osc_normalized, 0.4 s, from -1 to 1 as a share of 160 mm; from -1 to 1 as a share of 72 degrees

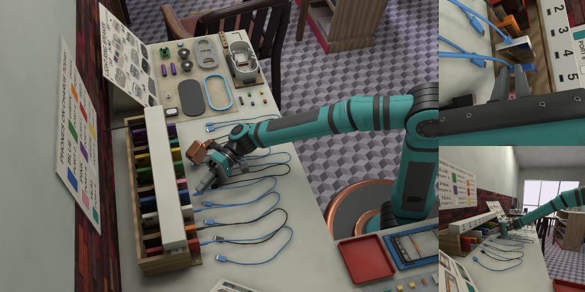R 729 -283 904, 88 43 -20, 22 1 98, 11. Camera 889 310 1964, -21 -55 -81, -92 39 -3

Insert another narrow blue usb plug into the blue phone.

[0.067, -0.008, 0.007, 0.001, -0.009, 0.007, 1.00]
